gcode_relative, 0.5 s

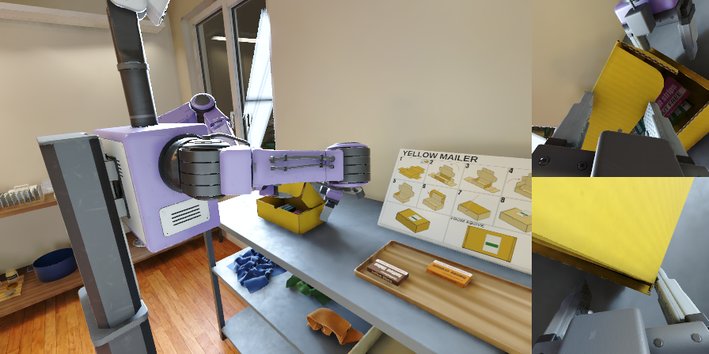R 605 -121 56, 2 43 -90, 84 49 25, 80. L 499 -31 169, 92 -3 -38, -37 -30 -88, 66. Base. Camera -155 -670 469, 63 73 -27, 74 -67 -8

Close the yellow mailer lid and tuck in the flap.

T1 G91 G1 X0.0 Y0.0 Z0.0 A0.0 B0.0 C0.0 S80.2
T2 G91 G1 X11.0 Y-4.3 Z35.7 A0.8 B34.8 C-0.2 S66.4
